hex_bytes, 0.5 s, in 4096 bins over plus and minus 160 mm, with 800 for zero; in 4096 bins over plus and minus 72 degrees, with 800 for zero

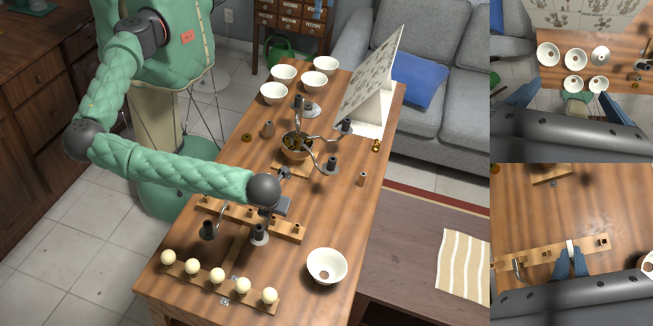R 92 983 773, 18 89 43, 92 0 -39, 11. L 304 747 1534, 0 100 0, -52 0 -85, 110. Camera 1101, 1 72 70, 100 -1 0

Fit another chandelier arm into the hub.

CCB72890B7E680082DFFC8007FF800800800800000
